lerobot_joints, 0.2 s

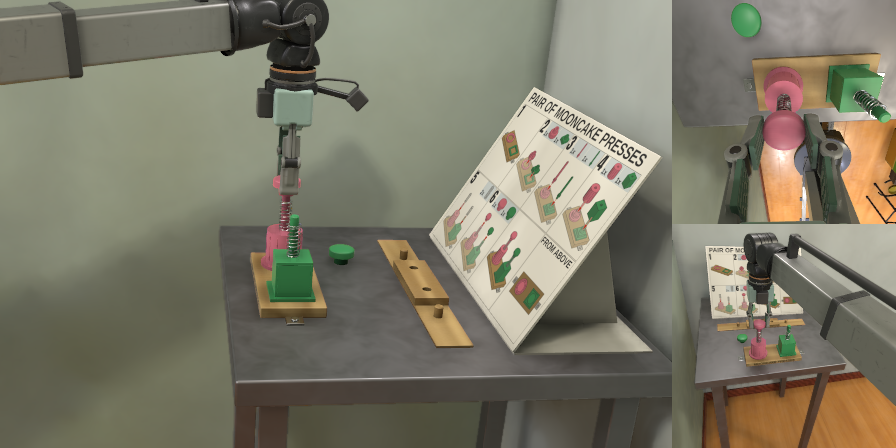R joints -19 96 175 175 0 -96 19, 813 258 146, 0 0 -100, -1 -100 0, 37. Torso joints 624. Camera 664 -943 512, 17 93 -33, 98 -16 7
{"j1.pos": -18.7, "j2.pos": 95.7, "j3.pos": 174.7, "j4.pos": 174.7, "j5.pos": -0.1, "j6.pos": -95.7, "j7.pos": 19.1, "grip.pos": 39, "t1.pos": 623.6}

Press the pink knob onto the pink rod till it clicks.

{"j1.pos": -18.7, "j2.pos": 95.3, "j3.pos": 174.3, "j4.pos": 174.3, "j5.pos": -0.1, "j6.pos": -95.2, "j7.pos": 19.1, "grip.pos": 28, "t1.pos": 623.6}
